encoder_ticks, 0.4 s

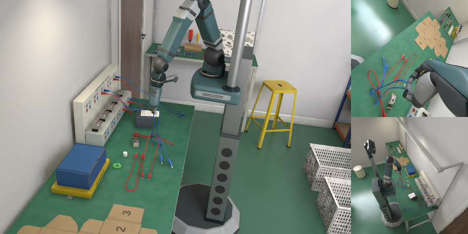R joints -54 23 127 18 -40, 298 308 1087, 14 -46 -88, 1 89 -46, 0, tips 17 39 107, 19 52 109, 7 45 63. Torso joints 830. Base. Camera -49 1718 1824, 15 -87 -47, -97 -21 8
1435,2307,3496,2254,1593,0,17,39,107,19,52,109,7,45,63,830,0,0,2048

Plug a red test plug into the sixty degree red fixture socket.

1435,2300,3491,2271,1596,0,19,51,100,22,41,101,7,44,63,830,0,0,2048
